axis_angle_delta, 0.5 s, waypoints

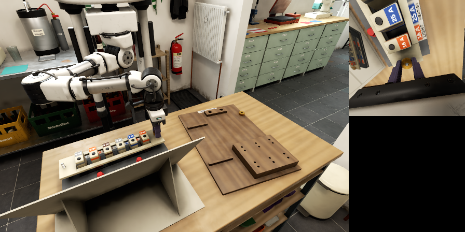R 592 68 92, 0 0 -100, -100 -1 0, 26. Base. Camera 1137 -43 579, -76 26 -60, 33 94 -1

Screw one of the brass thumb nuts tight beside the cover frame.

position: 0.1 0.0 0.0; rotation: 0.00 -0.09 1.00 3.4; gripper: 4.1
base: 0.0 0.0 0.0
